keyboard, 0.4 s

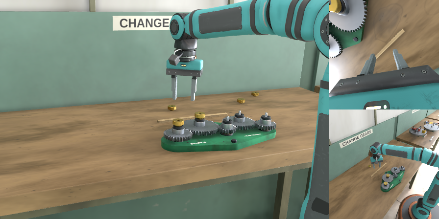R 69 322 1160, 0 100 0, -97 0 23, 50. Base. Camera 408, 1 30 95, 100 -2 0

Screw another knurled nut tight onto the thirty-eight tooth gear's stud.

> a16 f16 w55 q27
